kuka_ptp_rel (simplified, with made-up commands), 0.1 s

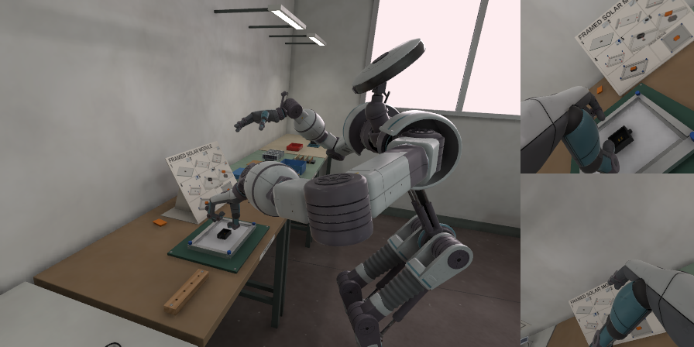R joints 24 65 30 138 -115 61 -80, 609 -339 1166, 49 76 -43, 82 -57 -9, 119, tips 21 -14 152, 30 130 154, 6 130 155. L joints 115 52 -101 123 40 -56 62, 683 92 867, 11 -1 -99, -90 43 -11, 28, tips 24 -24 133, 25 -92 135, 9 -55 93. Torso joints 396. Camera 550 1076 1385, 0 -95 -30, -100 -1 4

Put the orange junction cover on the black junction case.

L: PTP_REL {A1 0.88, A2 0.80, A3 -0.97, A4 -0.27, A5 0.13, A6 3.53, A7 -3.37}
L: GRIP(28.7)
